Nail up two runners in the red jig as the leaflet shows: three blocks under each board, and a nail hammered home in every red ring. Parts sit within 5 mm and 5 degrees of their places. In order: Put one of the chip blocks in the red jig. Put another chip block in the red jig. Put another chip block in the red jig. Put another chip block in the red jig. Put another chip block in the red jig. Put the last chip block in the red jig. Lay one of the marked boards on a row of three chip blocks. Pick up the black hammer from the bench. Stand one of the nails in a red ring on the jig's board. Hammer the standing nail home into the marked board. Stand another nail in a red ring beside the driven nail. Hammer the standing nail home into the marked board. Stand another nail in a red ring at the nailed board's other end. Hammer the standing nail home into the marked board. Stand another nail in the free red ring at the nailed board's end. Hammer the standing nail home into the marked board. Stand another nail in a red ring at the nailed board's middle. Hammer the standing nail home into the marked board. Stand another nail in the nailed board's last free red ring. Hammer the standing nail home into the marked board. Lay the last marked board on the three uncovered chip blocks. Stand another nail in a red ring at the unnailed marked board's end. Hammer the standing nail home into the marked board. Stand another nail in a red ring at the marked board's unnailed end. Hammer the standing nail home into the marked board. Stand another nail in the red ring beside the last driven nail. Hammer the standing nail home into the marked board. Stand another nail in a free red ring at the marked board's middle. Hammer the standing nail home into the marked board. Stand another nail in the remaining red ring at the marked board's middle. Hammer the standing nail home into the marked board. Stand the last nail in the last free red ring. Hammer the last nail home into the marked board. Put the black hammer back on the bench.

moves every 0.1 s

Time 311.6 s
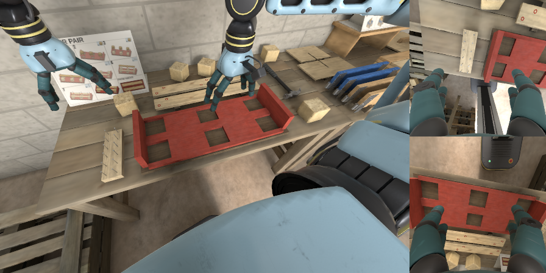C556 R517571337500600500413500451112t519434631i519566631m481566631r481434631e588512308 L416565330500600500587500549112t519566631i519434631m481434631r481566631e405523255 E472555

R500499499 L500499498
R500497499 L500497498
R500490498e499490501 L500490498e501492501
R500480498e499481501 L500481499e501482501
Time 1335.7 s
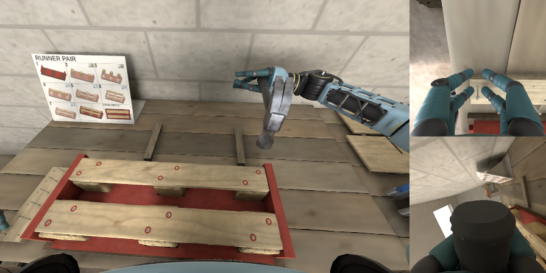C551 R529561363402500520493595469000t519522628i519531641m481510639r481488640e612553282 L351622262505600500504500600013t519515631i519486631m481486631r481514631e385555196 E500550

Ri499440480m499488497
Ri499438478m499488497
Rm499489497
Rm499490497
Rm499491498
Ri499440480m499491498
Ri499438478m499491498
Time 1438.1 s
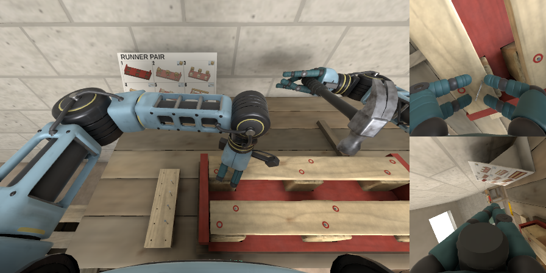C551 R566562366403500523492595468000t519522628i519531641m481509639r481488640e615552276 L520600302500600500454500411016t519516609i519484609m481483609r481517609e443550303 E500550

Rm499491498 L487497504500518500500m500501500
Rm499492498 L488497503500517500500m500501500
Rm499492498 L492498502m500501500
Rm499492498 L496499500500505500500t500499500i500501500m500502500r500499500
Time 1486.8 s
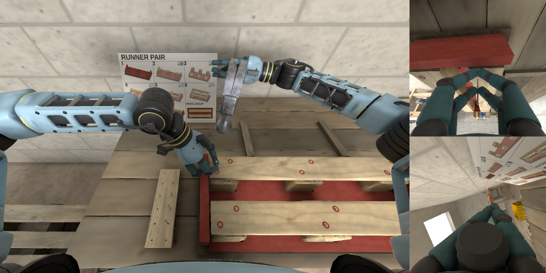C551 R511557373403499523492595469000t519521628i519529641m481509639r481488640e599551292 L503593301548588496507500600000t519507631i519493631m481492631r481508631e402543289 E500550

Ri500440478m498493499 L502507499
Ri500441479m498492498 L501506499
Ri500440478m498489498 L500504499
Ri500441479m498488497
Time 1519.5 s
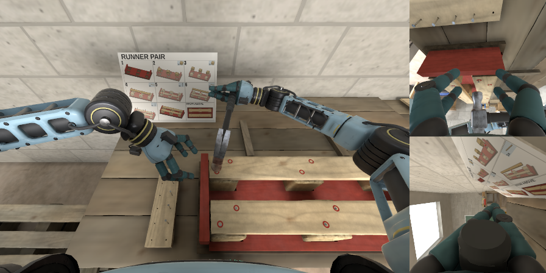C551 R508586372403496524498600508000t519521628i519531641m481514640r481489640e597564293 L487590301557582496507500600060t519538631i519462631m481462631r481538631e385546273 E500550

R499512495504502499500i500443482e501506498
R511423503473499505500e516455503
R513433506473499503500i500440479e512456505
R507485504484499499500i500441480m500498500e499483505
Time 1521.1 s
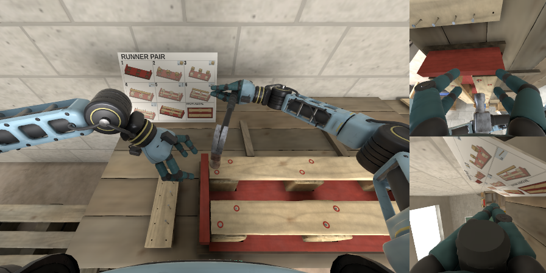C551 R511578374403500524498600492000t519521628i519530641m481512640r481489640e597562293 L487590301557582496507500600060t519538631i519462631m481462631r481538631e385547273 E500550

Ri500440478
R499497498i500441480m500486496
R499484496495500502500i500440478m500487497
R499463496493500506500i500441480e504487500
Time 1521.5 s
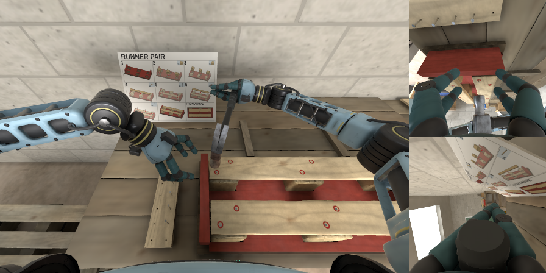C551 R510575373403498524496600492000t519521628i519530641m481510640r481489640e598562293 L487590301557582496507500600060t519538631i519462631m481462631r481538631e385547273 E500550

R506407501474498511500m500488497e506456501
R514365507455497514500i500440478e500432503
R507433502475498506500m500486496e501464501
R492556492513502494500m500486496e496530502
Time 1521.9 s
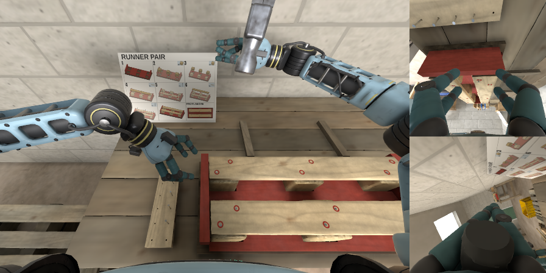C551 R513546375403495523487593466000t519521628i519530641m481503638r481489640e600547293 L488590301557582496507499600060t519538631i519462631m481462631r481538631e386547274 E500550

R479664485548505485500e486588500
R477689484559505483500m500501500e469604496
R489583490527503493500m500505502e487546497
R505444500480499504500m500507502e511468502
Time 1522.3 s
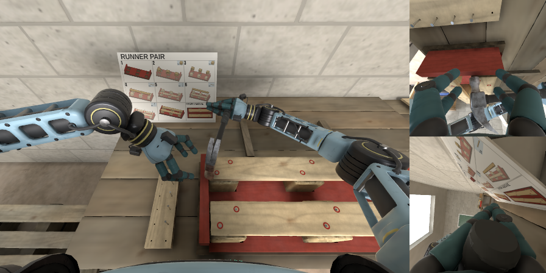C551 R507592371403495524498599511000t519521628i519530641m481505638r481485640e593574291 L487590300557582496507500600060t519538631i519462631m481462631r481538631e385547272 E500550

R520339509449496512500i500441479e524408505
R525314512440495515500i500440478m500505501r500503499e511399504
R511414503469498508500i500460491e504451502
R493552492513502495500i500458490m500490498e498527500
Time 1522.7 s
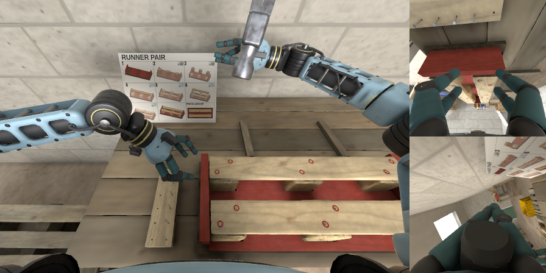C551 R513547375403495523487593465000t519522628i519531641m481514640r481490639e599547294 L488590301557582496507499600060t519538631i519462631m481462631r481538631e386547274 E500550

R479662486549505485500i500455489m500492498e486588500
R477686483560505483500i500450487m500497499e470604496
R490582490527503492500i500449487e487547497
R506443500482500504500i500445484m500498500e512469501
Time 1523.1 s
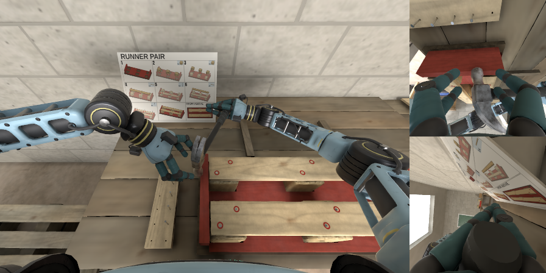C551 R507592371403495525498599512000t519522628i519532641m481510639r481488640e593574291 L487590300557582496507500600060t519538631i519462631m481462631r481538631e385547272 E500550

R521337510449496513500m500500501e524408505
R525314512440495516500i500441481r500501500e511398505
R512413503468497508500i500441479m500491499e504451501
R493550492513501495500i500440478m500489498e498527499
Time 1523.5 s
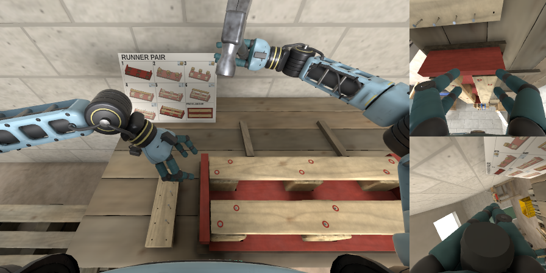C551 R513547375403495523487593464000t519521628i519530641m481516641r481489639e600547293 L488590301557582496507499600060t519538631i519462631m481462631r481538631e386547274 E500550

R479661485549504486500m500489498e486588499
R477685483560505484500i500441480m500495499r500502500e470604496
R490582489528503493500i500440478m500499500r500501500e487547497
R506443501482500504500i500441480e511469502
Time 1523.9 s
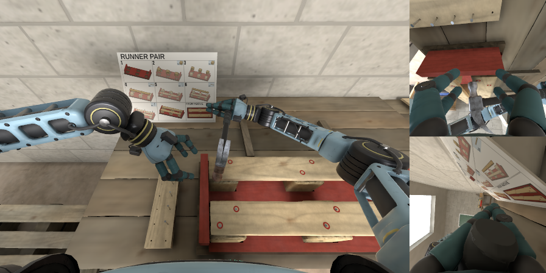C551 R507592370403495524498599510000t519521628i519530641m481510640r481486640e593574291 L487590300557582496507500600060t519538631i519462631m481462631r481538631e385547273 E500550

R519339511450497512500i500439478r500504499e524409504
R523313513441496515500i500441480m500501500r500503500e512399503
R510413503469498508500i500456489r500501500e504450502
R494551491514501495500i500454488e499527498
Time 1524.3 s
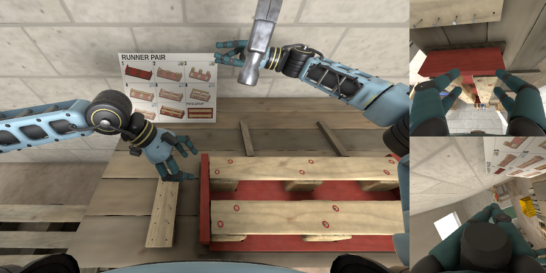C551 R513547375403495523487592464000t519521628i519531641m481514640r481489640e600547293 L488590301557582496507499600060t519538631i519462631m481462631r481538631e386547274 E500550

R480661485550505485500i500451486m500493499e487588499
R477686484561506483500i500447485m500497499r500502499e470604495
R490582490528504492500i500445484m500499500r500499500e488547496
R506444500481499504500i500443482m500497499r500499500e511469501
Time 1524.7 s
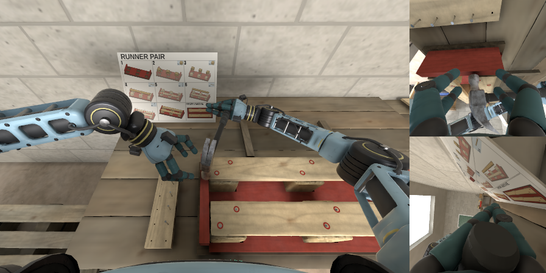C551 R507592370403495525498599511000t519522628i519531641m481511640r481486640e593574291 L487590300557582496507500600060t519538631i519462631m481462631r481538631e385547272 E500550

R520339509449496513500i500441480m500499500e524408505
R524314511440495516500i500440479r500503499e511396505
R511413503469497508500i500440478m500493499e503452503
R493551492514501495500m500493499r500501500e497529500
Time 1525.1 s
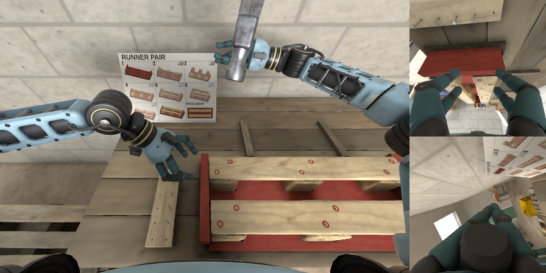C551 R512547374403495523487592464000t519521628i519529641m481515640r481490639e600546293 L488590301557582496507499600060t519538631i519462631m481462631r481538631e386547274 E500550

R480662486550504485500m500492499e485590500
R478685483561506483500m500496499e470604496
R490582489528504492500e488547497
R505444500481500504500e512469501
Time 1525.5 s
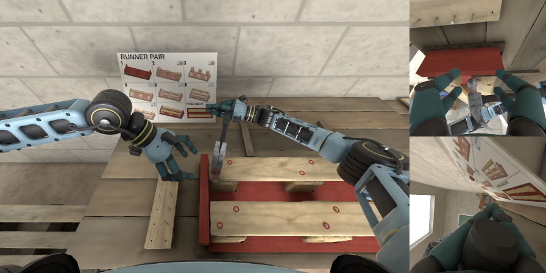C551 R507593370403496524498599511000t519521628i519530641m481511640r481486640e593574291 L487590301557582496507500600060t519538631i519462631m481462631r481538631e385547273 E500550

R520339511449497513500m500501500e524409505
R525313514440495516500m500504501e511398504
R511414505470497508500i500445481e503453503
R493552492514501494500i500443479m500492499e497526501
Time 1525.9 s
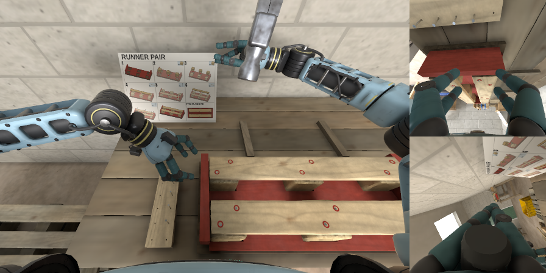C551 R513548374403495523487592464000t519521628i519529641m481517641r481490640e600547293 L488590301557582496507500600060t519538631i519462631m481462631r481538631e386547274 E500550

R479661484550505485500i500441478m500493499e486588500
R477684482561506483500i500441479m500495499e470604496
R490581489528504492500e488549496
R506453500484500503500e510474502
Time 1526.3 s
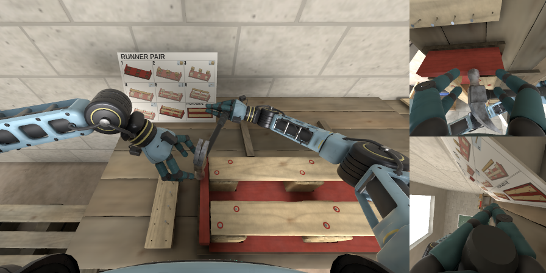C551 R507593370403495525498599512000t519521628i519530641m481512640r481486640e594575291 L487590301557582496507500600060t519538631i519462631m481462631r481538631e385547273 E500550

R513417505470498505500e519448504
R511459505479498501500e505467507
R505501503489499498500m500494499e496491506
R502511503m500495499e495500504
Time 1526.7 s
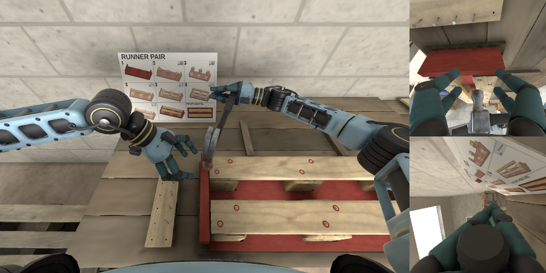C551 R510578373403499524496599490000t519521628i519529641m481518641r481490640e598562293 L487590301557582496507500600060t519538631i519462631m481462631r481538631e385547274 E500550

R500502501e497500503
Rm500490499e499498501
Rm500488498e499496502
hold
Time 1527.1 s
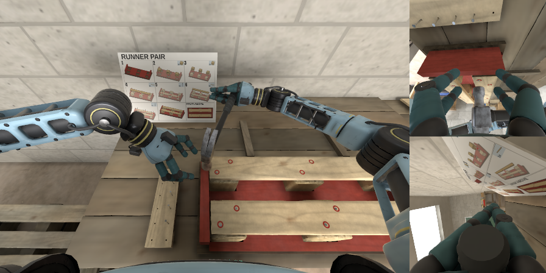C551 R510579373403499524497600492000t519521628i519529641m481518640r481490640e598563292 L487590301557582496507500600060t519538631i519462631m481462631r481538631e385547273 E500550

hold
Rm500488498
R500496498495500501500m500488498
R501483499495499504500
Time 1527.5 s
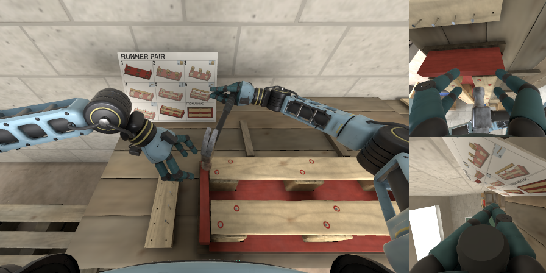C551 R510578373403499524497600492000t519521628i519529641m481515640r481490640e598562292 L487590301557582496507500600060t519538631i519462631m481462631r481538631e385547273 E500550

R503462501493498507500m500488498
R510407507474497512500m500486498e501458504 Le502500501
R516366511456496514500e499433504
R507434503475498507500e500465504
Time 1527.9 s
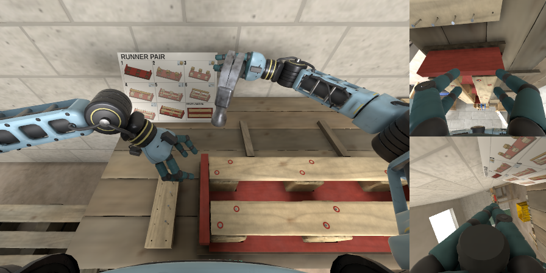C551 R514547376403492522485593466000t519521628i519529641m481516641r481490640e598552293 L487590301557582496507500600060t519538631i519462631m481462631r481538631e385547273 E500550

R491557491513502495500m500479495e496527501
R479663484548505485500m500483495e484586500
R476688483560506483500m500499500r500501500e466603498
R489584491526504492500e486547497
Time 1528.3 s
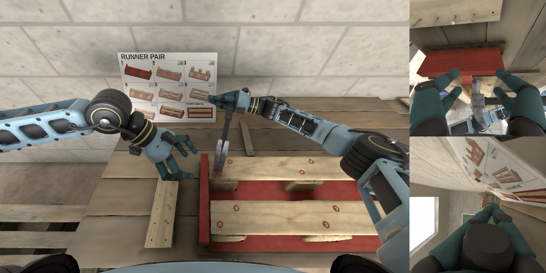C551 R507593372403493523496599515000t519521628i519530641m481503638r481486640e593570293 L487590301557582496507500600060t519538631i519462631m481462631r481538631e385547273 E500550

R505445501479499504500m500506501r500501500e512469501
R520340508449496512500m500505501r500505499e527413504
R524314511441495516500m500504501r500503499e514401503
R511414503469498508500i500457489m500494499r500501500e506454502
